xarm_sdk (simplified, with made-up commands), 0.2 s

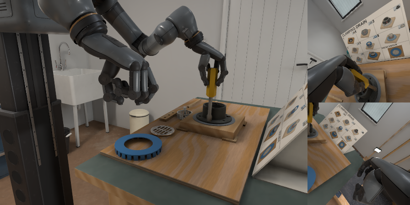R 482 -204 204, 1 0 -100, 99 16 1, 9, tips 17 29 107, 25 64 109, 6 44 75, -13 40 67. L 567 185 193, 1 0 -100, -89 -46 -1, 21, tips 17 -30 123, 25 -66 124, 6 -68 124, -13 -40 65. Base. Camera 690 -535 319, -41 87 -27, 91 42 0
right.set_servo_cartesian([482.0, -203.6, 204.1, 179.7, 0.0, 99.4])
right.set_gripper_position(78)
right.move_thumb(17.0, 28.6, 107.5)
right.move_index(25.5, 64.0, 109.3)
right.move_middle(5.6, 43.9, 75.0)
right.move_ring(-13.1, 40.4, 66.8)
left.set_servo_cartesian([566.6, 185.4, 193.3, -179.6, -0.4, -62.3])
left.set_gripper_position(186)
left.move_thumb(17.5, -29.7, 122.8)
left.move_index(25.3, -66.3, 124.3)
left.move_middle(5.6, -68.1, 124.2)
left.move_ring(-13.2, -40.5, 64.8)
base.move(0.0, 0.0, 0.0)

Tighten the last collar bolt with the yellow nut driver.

right.set_servo_cartesian([481.8, -203.1, 204.3, 179.7, 0.1, 99.4])
right.set_gripper_position(79)
right.move_thumb(16.9, 28.6, 107.4)
right.move_index(25.6, 64.1, 109.5)
right.move_middle(5.6, 43.9, 75.1)
right.move_ring(-13.2, 40.4, 66.9)
left.set_servo_cartesian([565.4, 185.6, 192.1, -179.6, -0.4, -88.8])
left.set_gripper_position(43)
left.move_thumb(19.5, -56.7, 111.8)
left.move_index(24.4, -52.5, 119.5)
left.move_middle(5.6, -53.4, 118.3)
left.move_ring(-13.2, -40.5, 61.8)
